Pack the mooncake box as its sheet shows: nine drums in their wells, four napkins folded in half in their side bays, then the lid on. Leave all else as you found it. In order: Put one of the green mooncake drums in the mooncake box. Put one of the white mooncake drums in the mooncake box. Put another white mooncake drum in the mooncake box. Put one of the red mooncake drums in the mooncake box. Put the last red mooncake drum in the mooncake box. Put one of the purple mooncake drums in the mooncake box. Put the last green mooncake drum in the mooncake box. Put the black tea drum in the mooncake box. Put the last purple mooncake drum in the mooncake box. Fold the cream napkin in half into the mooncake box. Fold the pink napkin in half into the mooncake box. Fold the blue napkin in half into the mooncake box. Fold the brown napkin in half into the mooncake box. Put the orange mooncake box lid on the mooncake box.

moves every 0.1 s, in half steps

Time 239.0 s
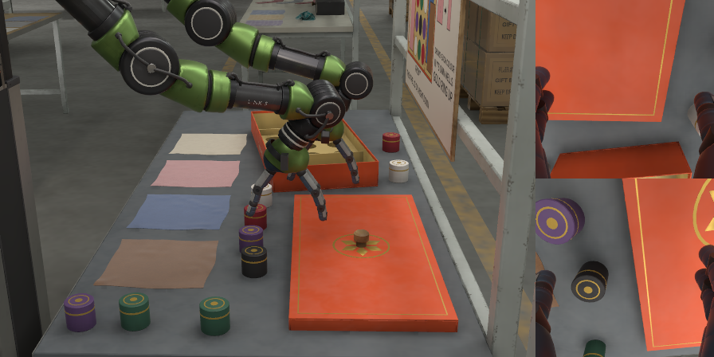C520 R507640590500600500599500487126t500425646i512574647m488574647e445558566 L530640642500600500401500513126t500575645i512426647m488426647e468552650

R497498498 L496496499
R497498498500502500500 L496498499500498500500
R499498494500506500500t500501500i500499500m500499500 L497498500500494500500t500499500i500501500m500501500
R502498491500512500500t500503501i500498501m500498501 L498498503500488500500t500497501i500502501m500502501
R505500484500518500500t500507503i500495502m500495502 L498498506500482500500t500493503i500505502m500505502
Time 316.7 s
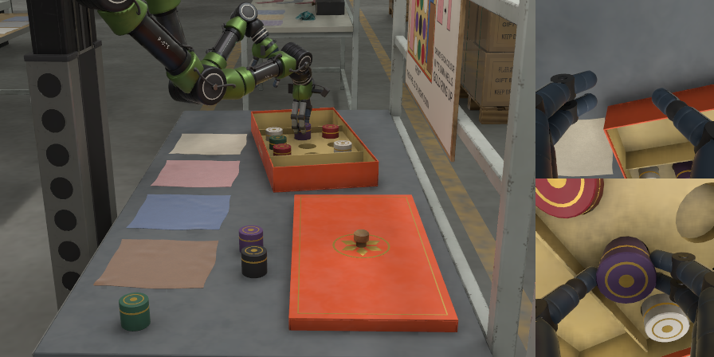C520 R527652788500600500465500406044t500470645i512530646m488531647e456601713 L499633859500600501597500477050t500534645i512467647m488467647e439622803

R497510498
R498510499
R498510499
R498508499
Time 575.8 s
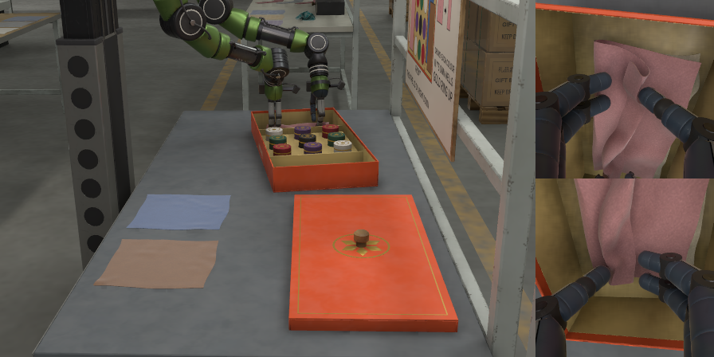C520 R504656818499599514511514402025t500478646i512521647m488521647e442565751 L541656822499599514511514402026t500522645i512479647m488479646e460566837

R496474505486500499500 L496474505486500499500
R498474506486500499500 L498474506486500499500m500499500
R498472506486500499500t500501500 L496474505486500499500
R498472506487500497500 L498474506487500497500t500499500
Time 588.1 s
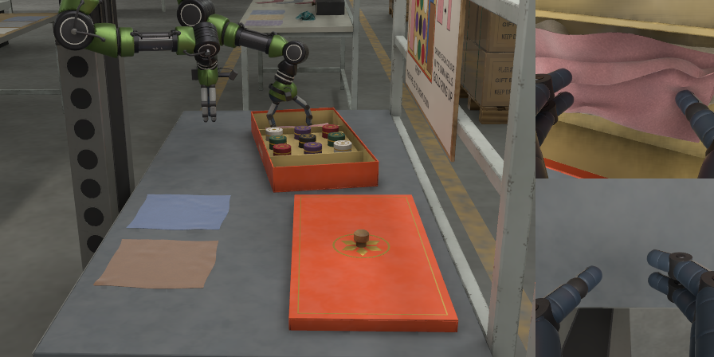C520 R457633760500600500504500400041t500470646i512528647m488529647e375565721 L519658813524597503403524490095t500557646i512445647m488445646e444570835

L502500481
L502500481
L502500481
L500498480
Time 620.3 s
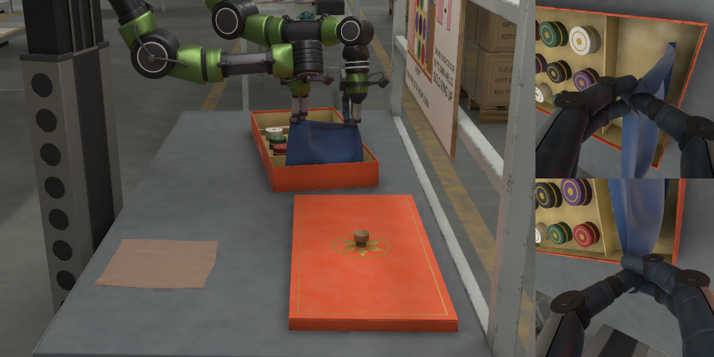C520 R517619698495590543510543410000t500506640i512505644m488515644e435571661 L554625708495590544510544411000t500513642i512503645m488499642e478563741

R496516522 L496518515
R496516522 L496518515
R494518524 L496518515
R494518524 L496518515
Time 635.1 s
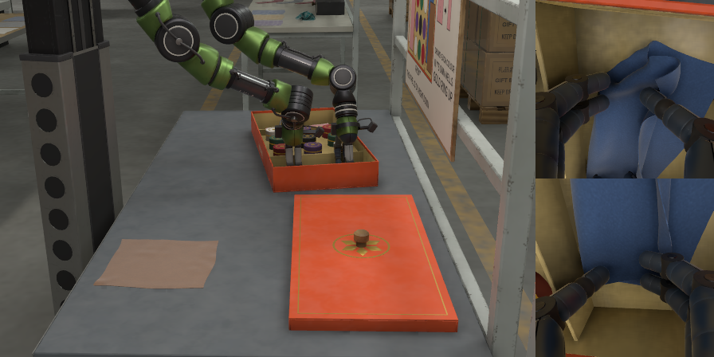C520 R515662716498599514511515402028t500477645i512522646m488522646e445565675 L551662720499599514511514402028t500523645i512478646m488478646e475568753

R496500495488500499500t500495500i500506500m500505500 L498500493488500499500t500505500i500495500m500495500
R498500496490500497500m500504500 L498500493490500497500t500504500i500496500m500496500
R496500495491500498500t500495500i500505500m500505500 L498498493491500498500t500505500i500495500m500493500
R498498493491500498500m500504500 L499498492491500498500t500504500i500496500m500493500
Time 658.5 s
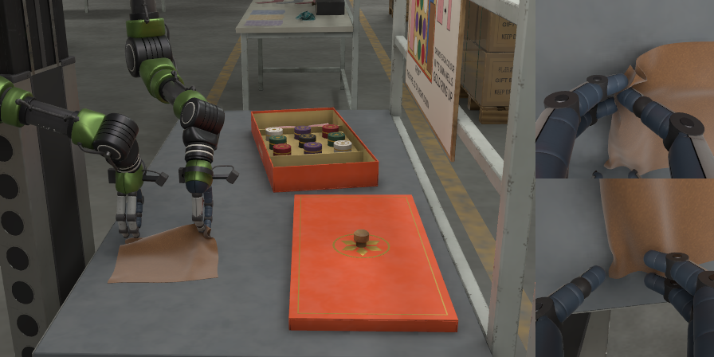C520 R424658615500600499489499401036t500473646i512526647m488526647e343569611 L461657611499600501490501401000t500502644i512494647m488488643e425580702

R499496504t500496500i500504500m500504500
Ri500502500
hold
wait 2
L500496503
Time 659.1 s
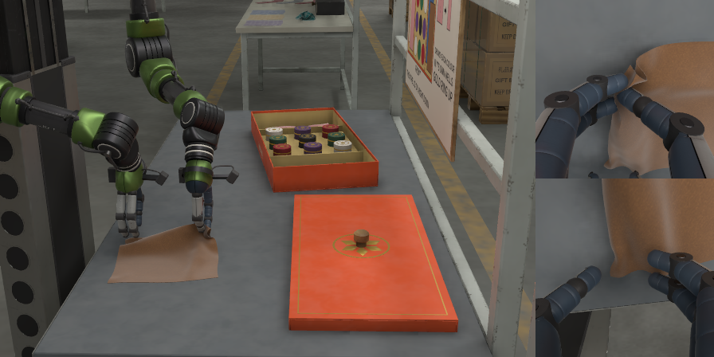C520 R424657615500600499489499401042t500470646i512529647m488529647e343569611 L461657611499600501490501401000t500502644i512494647m488488643e425580702

L500492503
L499486504
L499480504
L499476504
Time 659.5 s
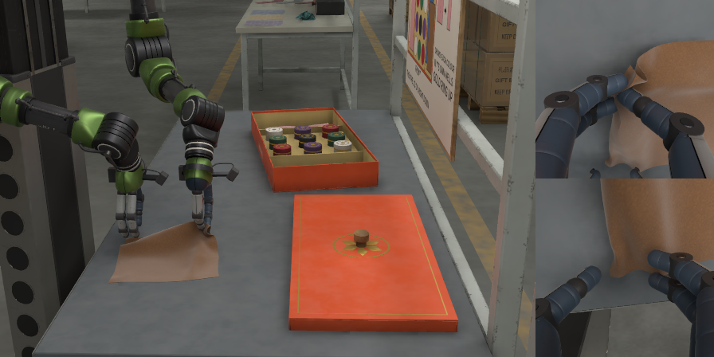C520 R424657615500600499489499401042t500469646i512529647m488529647e343569611 L461655611499600501490501401000t500502644i512494647m488488643e425580703

L499474504
L498472506
L500472507
L501472506
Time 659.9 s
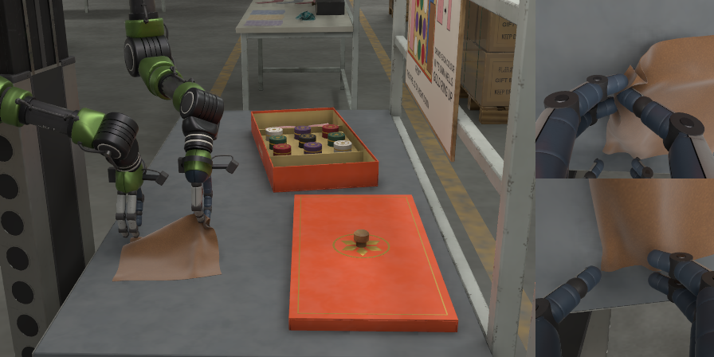C520 R424657615500600499489499401042t500469646i512529647m488529647e343569611 L461651612500600501490501401000t500502644i512494647m488488643e424580705

L499474504
L499478504
L498484503
hold
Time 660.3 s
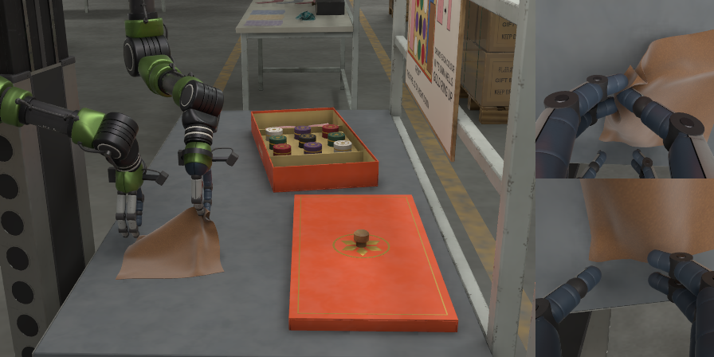C520 R424657615500600499489499401042t500469646i512529647m488529647e343569611 L461647612499600501490501401000t500502644i512494647m488488643e424580705

L499496502
hold
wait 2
R502500501
R505500504
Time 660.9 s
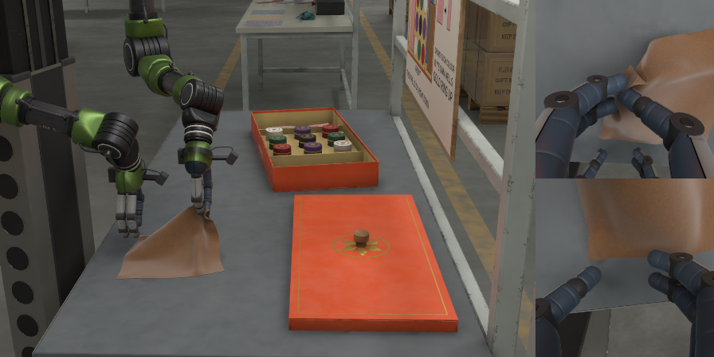C520 R424657615500600499489499401042t500469646i512529647m488529647e343569611 L461647613499600501490501401000t500502644i512494647m488488643e424580705

R509500505
R512502507 L500502503
R517502508
R518504509
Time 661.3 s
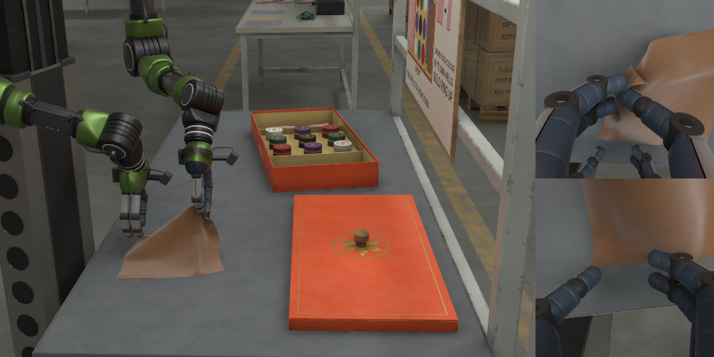C520 R426658616500600499489499401042t500469646i512529647m488529647e345570609 L461647613499600501490501401000t500502644i512494647m488488643e423580705

R520504510 L499502502
R520504510 L499502502500500497500
R517506508 L499502502
R512510507 L499502502
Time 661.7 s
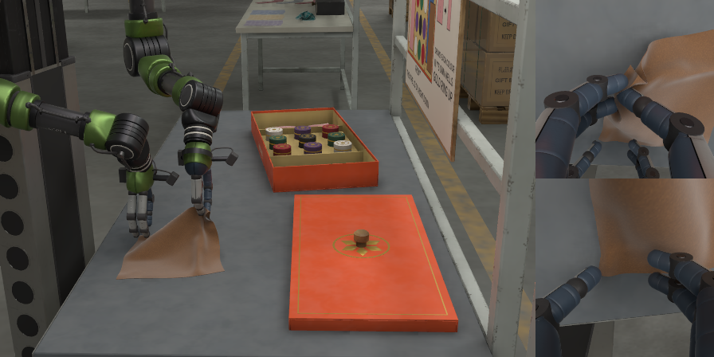C520 R429659618500600499489499401042t500469646i512529647m488529647e347572607 L461648613500600501490501401000t500502644i512494647m488488643e423580706

R508514506 L500502503
R505518504
R504520501 L500502503
R502520501
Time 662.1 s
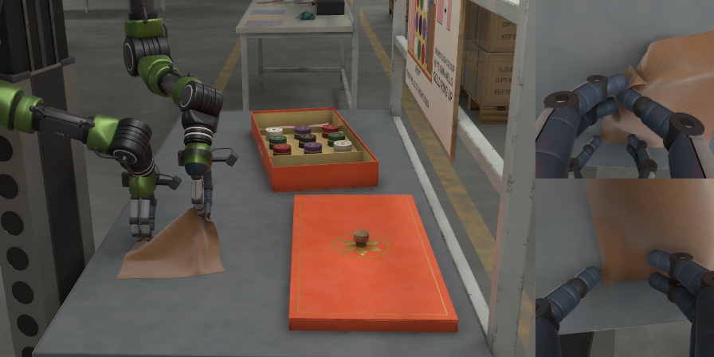C520 R430662618500600499489499401042t500469646i512529647m488529647e349572607 L461648613501600501490501401000t500502644i512494647m488488643e423580706

R502516501 L499502502
R500512500
hold
hold
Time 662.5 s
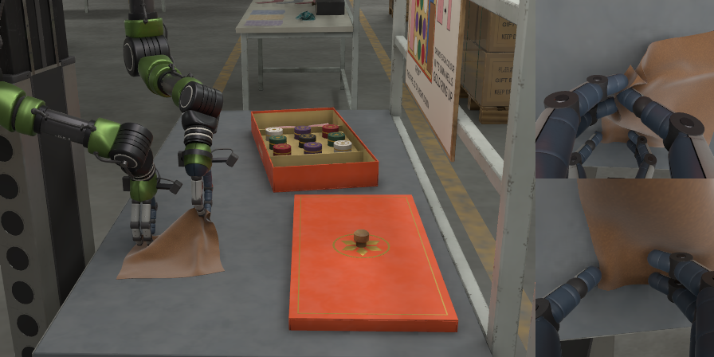C520 R431664618500600499489499401042t500469646i512529647m488529647e350573607 L461648613501600501490501401000t500502644i512494647m488488643e423580706

R499500502
hold
R499500502
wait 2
R499502502
R499506502
R499506502
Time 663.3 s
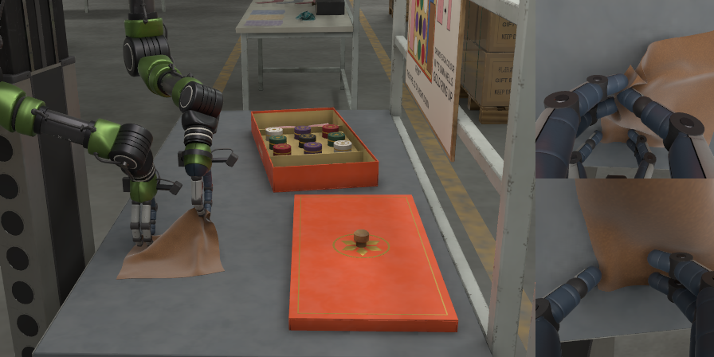C520 R431664618500600499489499401042t500470646i512529647m488529647e350573607 L461648613501600501490501401000t500502644i512494647m488488643e423580706

R499508502
R500508500
R500506500500500500500
Rm500499500
hold
R500504500500500500500
hold
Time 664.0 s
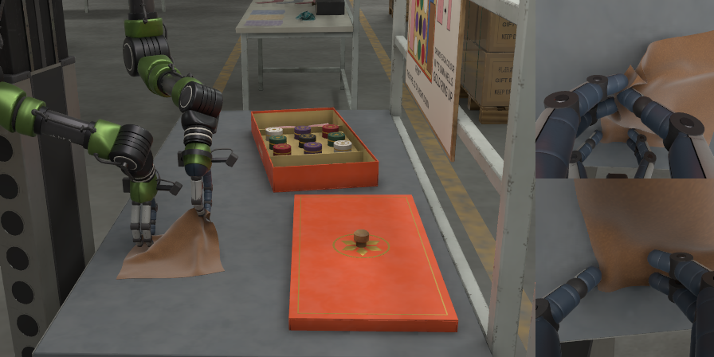C520 R431664618500600499489499401042t500470646i512529647m488529647e351573607 L461648613501600501490501401000t500502644i512494647m488488643e423580706

hold
Rm500499500
Rt500500499
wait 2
Rt500504500i500496500m500496500
Ri500495500m500495500
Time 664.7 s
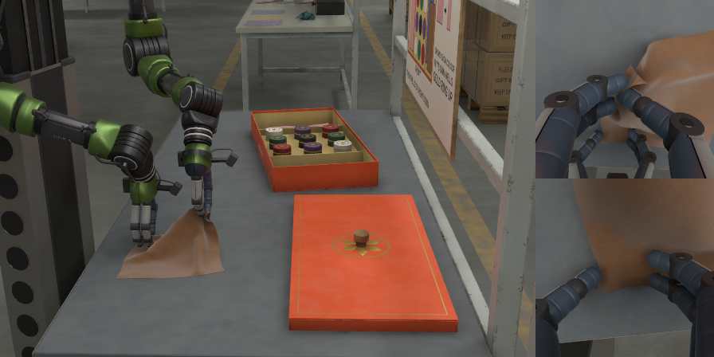C520 R431665618500600499489499401040t500471645i512528646m488529646e351573607 L461648613501600501490501401000t500502644i512494647m488488643e423580706

hold
Rt500504500i500495500
Rt500504500i500495500m500495500
Ri500495500
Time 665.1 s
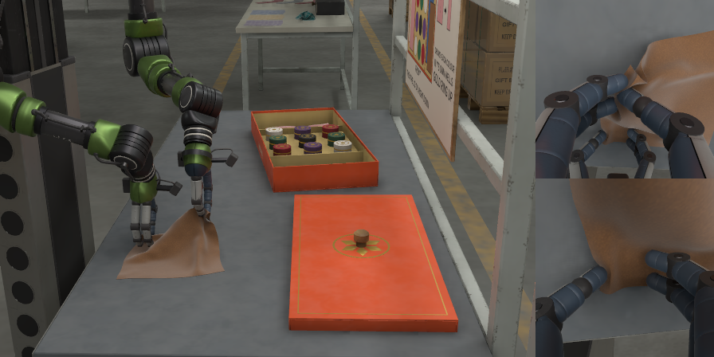C520 R431664618500600499489499401034t500476645i512527647m488527647e351573607 L461648613501600501490501401000t500502644i512494647m488488643e423580706

Rt500504501m500495500
R499506504t500504501i500494500m500495500
Ri500499500m500494500
R498504503t500505500m500494500
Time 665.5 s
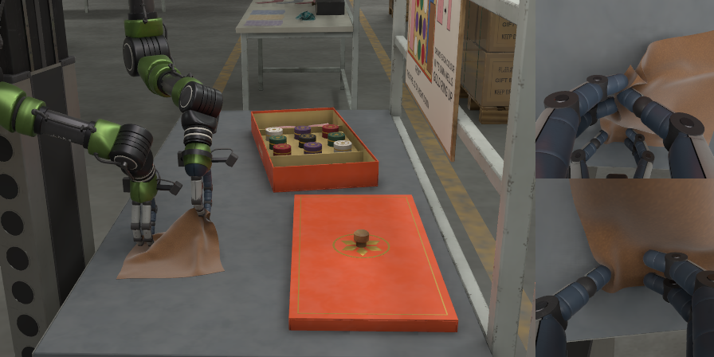C520 R431664618500600499489499401029t500479646i512526647m488524647e351573607 L461648613501600501490501401000t500502644i512494647m488488643e423580706

R499504502t500506500m500494500
Rm500494499
Rt500506499m500498499
R499506502t500506499
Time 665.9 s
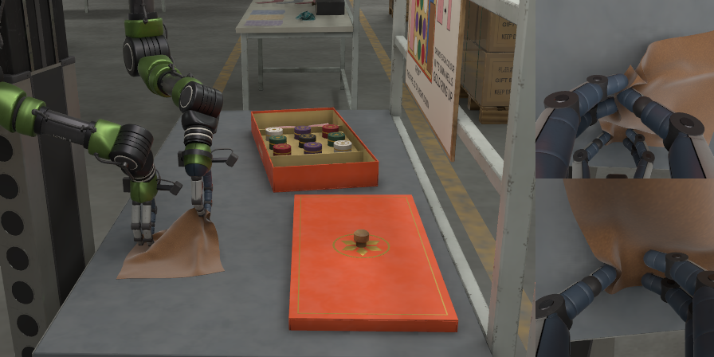C520 R431664618500600499489499401023t500484646i512526647m488522647e351573607 L461648613501600501490501401000t500502644i512494647m488488643e423580706

Rt500506500
R499504502t500505500
Rt500505500i500499500
Rt500506500
hold
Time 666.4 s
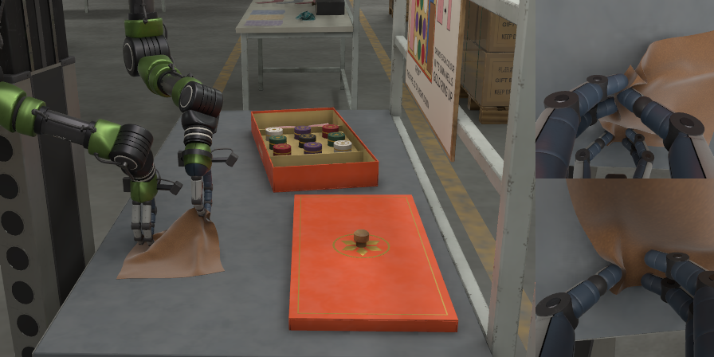C520 R431664618500600500489500401018t500489646i512526647m488522646e351573607 L461648613501600501490501401000t500502644i512494647m488488643e423580706

Rt500507499
Rt500507499 L500500500
Rt500508499
hold
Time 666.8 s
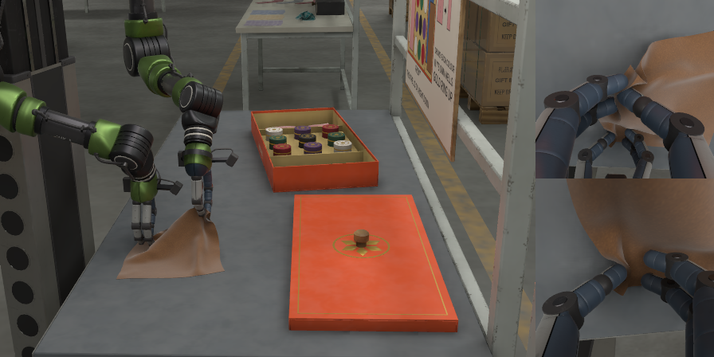C520 R431664619500600500489500401013t500494646i512525647m488522646e351573607 L461648613501600501490501401000t500502644i512494647m488488643e423580706

Rt500506497i500495499m500496499
Rt500515491i500486496m500488496
Rt500522486i500480494m500481494
Rt500519487i500480493m500483494
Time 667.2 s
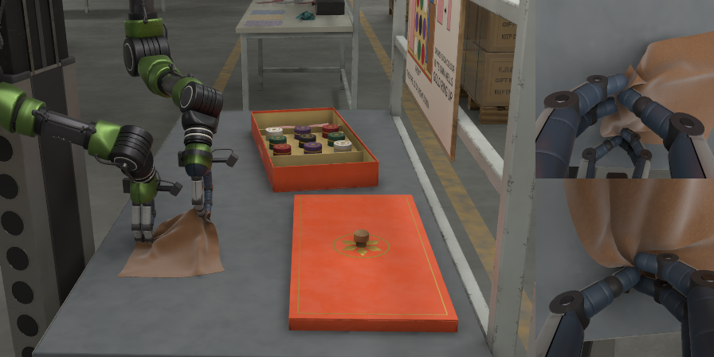C520 R431665618500600499489499401000t500505640i512516644m488513644e351573607 L461648613501600501490501401000t500502644i512494647m488488643e423580706

R499502502t500514491i500486495
R499504502m500488496
hold
hold
Rm500487495
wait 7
R497500500 L499498502
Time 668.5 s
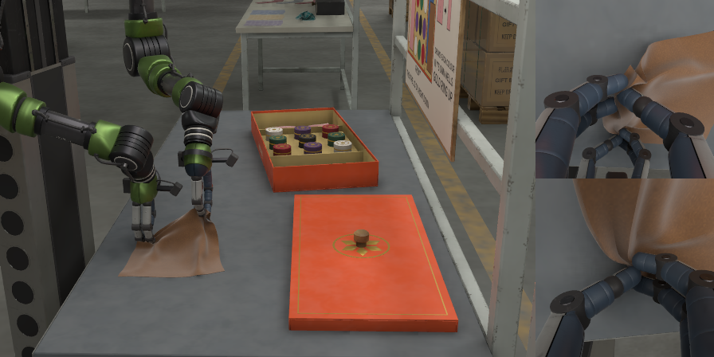C520 R431665618500600499489499401000t500506640i512515644m488513644e351573607 L461648613501600501490501401000t500502644i512494647m488488643e423580706

R497496500 L500498503
R496492499 L499496504
R494486501i500487495 L501496506
R494484501t500513492 L500496507
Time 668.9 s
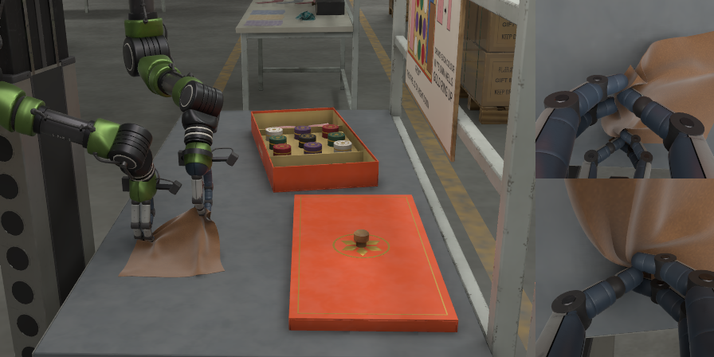C520 R430663618500600499489499401000t500507639i512514644m488511644e350573607 L462648614501600501490501401000t500502644i512494647m488488643e423580706

R494482501 L500496507
R494480501t500512493i500487495 L500496507
R493478502 L500496507
R495476504 L498496506
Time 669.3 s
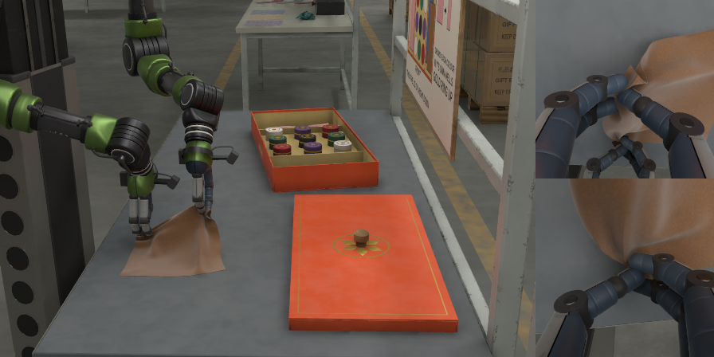C520 R429660618500600499489499401000t500509639i512512644m488511644e348572607 L462647615501600501490501401000t500502644i512494647m488488643e423580707

R494474505t500512492m500488495 L498496506
R492472507i500488495 L499496504
R491472508 L501494506
R491472508 L500494507
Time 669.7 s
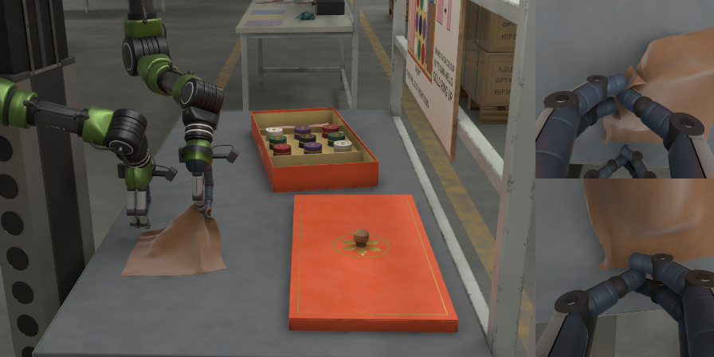C520 R428656619500600499489499401000t500509639i512512644m488511644e346571606 L462647615501600501490501401000t500502644i512494647m488488643e422580708

R491470508 L500496507
R491470508t500490507i500503503m500503503 L500496507
R492478507t500486507i500501503m500501503
Ri500500502
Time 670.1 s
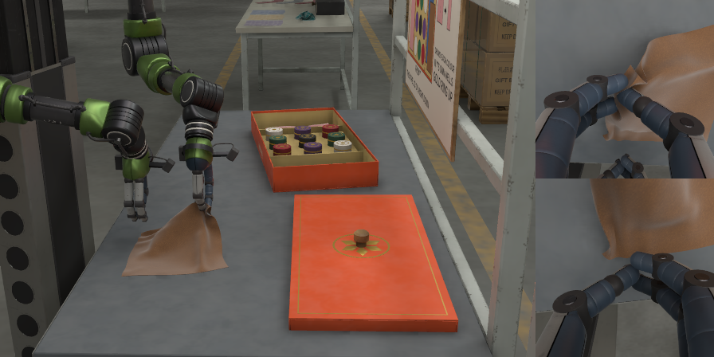C520 R427652620500600499489499401000t500501644i512514646m488513646e343570605 L462646616501600501490501401000t500502644i512494647m488488643e422580708

Ri500496501m500497501
Ri500495500m500496500
Ri500495500m500495500
Rt500499500i500494500m500495500
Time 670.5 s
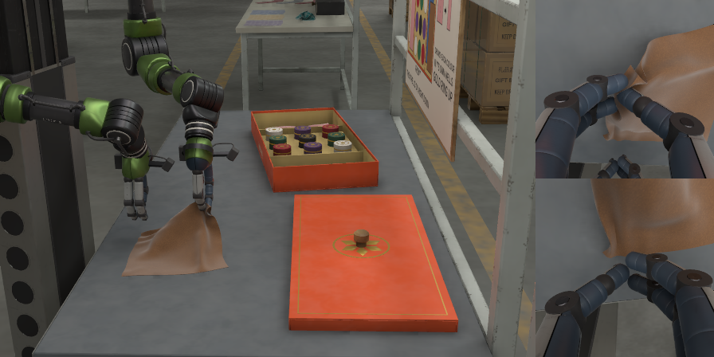C520 R427651620500600499489499401000t500496646i512509647m488509647e343570605 L462646616501600501490501401000t500502644i512494647m488488643e422580708

R502502501t500496500i500498500m500498500
Rt500492500i500503500m500503500 L499498502
R504506501t500498500i500500499m500499500
R506506502t500493500i500507500m500506500
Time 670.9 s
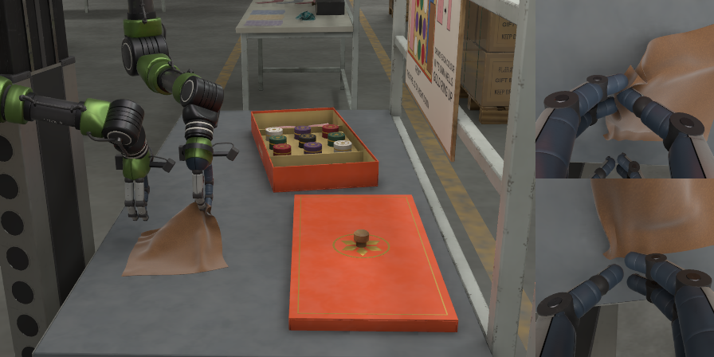C520 R428652620500600499489499401001t500490646i512508646m488508647e344570605 L462646616501600501490501401000t500502644i512494647m488488643e422580708

R508508503t500499500i500501500m500501500 L500498503
R508508503t500492500i500508500m500508500
R507508500t500499500i500501500m500502500 L500496503
R507508500t500492500i500508500m500508500
